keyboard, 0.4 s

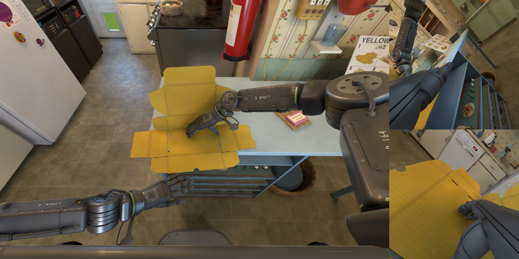R 37 538 376, -1 100 0, -100 -1 -9, 81, tips 13 -22 98, 18 99 98, 3 104 97, -11 100 96, -23 97 79. L -75 543 123, 30 94 16, -84 34 -43, 25, tips 47 -87 63, 22 -121 81, 4 -129 86, -15 -121 82, -33 -103 72. Base. Head 0 52. Camera 1343, 0 80 60, 100 0 0

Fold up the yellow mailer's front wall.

R> thumb 1 2 -1 middle 0 -2 2 L> d20 f45 w3 x1
